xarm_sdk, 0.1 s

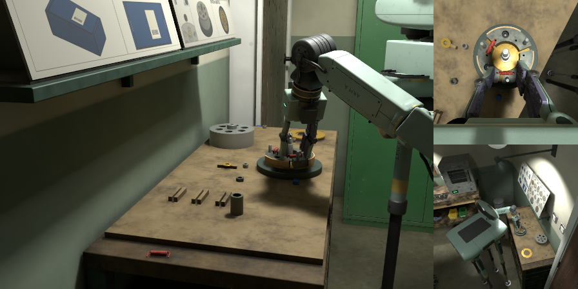R 502 -33 938, -5 -37 -93, -99 13 0, 42. Camera 995 932 1244, -28 -92 -27, -95 30 -1
arm.set_servo_cartesian([502.2, -33.3, 937.7, 179.9, -21.9, -97.4])
arm.set_gripper_position(300)

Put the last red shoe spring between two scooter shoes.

arm.set_servo_cartesian([502.0, -34.3, 948.7, 179.9, -21.9, -97.4])
arm.set_gripper_position(362)
